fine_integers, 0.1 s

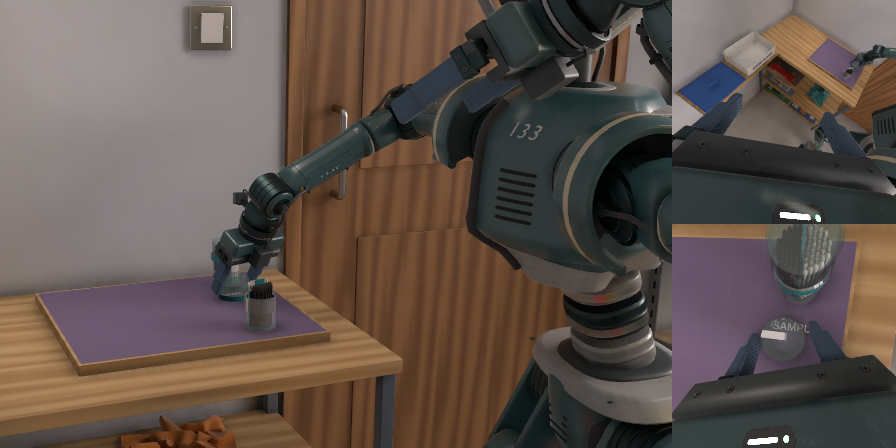R 383 -582 45, 24 -42 -88, -87 -49 0, 68. L 340 363 498, 53 -61 -59, -76 -65 -2, 110. Base. Camera 653 1216 608, -24 -94 -24, -97 24 3
38268,-58233,4471,24389,-14210,6301,6751,34039,36344,49834,22775,-10689,11634,11000,0,0,0

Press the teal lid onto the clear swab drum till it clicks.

38269,-58234,4490,24377,-14222,6316,6604,34039,36345,49833,22775,-10689,11634,11000,9,5,1
